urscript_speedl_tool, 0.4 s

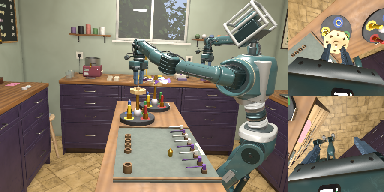R 455 228 1725, 0 100 0, 58 0 81, 110. L -22 257 1350, 0 100 0, 69 0 73, 32. Base. Camera 1368, 1 24 97, 100 -4 0

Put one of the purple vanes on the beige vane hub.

speedl(in_tool([0.000, 0.000, 0.000, 0.00, 0.00, 0.00]), a=5) # right
rq_move(0) # right
speedl(in_tool([0.000, 0.000, -0.006, 0.00, 0.00, 0.00]), a=5) # left
rq_move(181) # left
set_base([0.000, 0.000, 0.000])
